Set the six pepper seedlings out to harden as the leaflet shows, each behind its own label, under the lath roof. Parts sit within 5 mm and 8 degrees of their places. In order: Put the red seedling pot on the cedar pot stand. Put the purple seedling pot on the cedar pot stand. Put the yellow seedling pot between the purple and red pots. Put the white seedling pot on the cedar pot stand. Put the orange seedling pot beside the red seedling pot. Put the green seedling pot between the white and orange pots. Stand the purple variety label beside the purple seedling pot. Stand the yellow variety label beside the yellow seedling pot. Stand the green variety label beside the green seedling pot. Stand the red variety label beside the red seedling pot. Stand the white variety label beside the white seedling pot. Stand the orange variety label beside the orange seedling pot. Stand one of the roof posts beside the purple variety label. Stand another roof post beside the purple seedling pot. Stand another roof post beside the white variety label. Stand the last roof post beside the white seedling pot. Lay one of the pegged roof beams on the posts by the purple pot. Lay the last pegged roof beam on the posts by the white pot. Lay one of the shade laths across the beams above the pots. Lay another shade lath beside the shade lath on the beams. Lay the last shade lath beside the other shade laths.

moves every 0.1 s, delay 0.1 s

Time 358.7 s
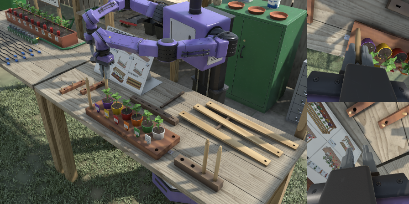C535 R412705663500600500410500456022e456650734 L436705598500600500583500444015e512650564

hold
hold
hold
L500500500500500500521
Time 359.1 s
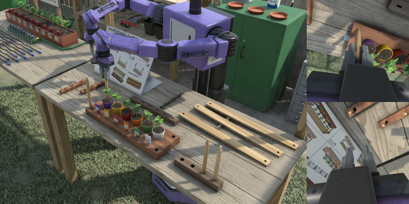C535 R412705663500600500410500456022e456650734 L436707598500600500583500444015e512651564

hold
hold
hold
L501499500
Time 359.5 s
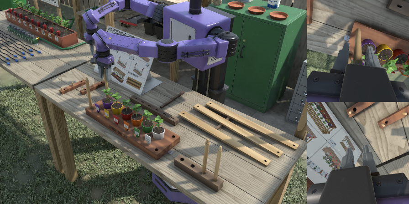C535 R412705663500600500410500456022e456650734 L435707598500600500583500444036e512651565

L501490500
L500479499e501493500
L500468499
L502462498
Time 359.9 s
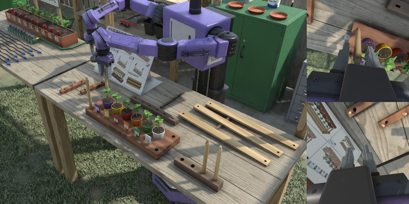C535 R412705662500600500410500456022e456650734 L435703598500600500583500444036e512650564

L509456490
L519454478
L533464461e523481450
L545479447e535490434
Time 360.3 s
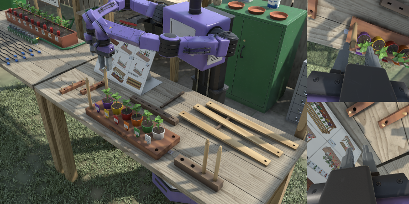C535 R412705663500600500410500456022e456650734 L439689595500600500583500444036e514643561

L553493437e544498428
L556499433e551502431
L556502434e556503438
L556502435e558506446
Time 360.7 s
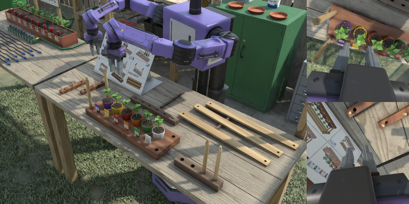C535 R412705662500600500410500456022e456650734 L455686575499600500583501444036e527641539

L556503436
L556503435
L556503435e567509465
L556503434e566509472
